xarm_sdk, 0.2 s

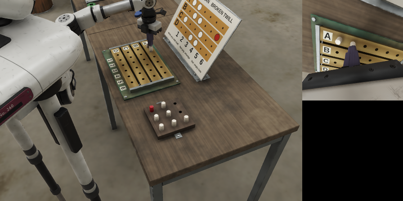R 800 -38 941, 0 0 -100, -15 -99 0, 0. Base. Camera -183 -671 1722, 58 39 -71, 51 -86 -5
arm.set_servo_cartesian([799.5, -37.9, 940.9, -180.0, 0.2, -8.5])
arm.set_gripper_position(0)
base.move(0.0, 0.0, 0.0)

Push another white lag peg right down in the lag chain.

arm.set_servo_cartesian([799.5, -38.0, 937.9, -179.9, 0.2, -8.5])
arm.set_gripper_position(2)
base.move(-0.2, -0.2, 0.0)
